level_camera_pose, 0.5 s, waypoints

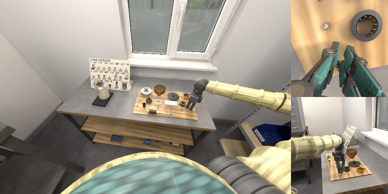R 362 617 508, 0 100 1, 62 0 79, 11. Camera 666, 0 70 71, 100 0 0
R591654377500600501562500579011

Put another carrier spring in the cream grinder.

R585637378500600501562500578009
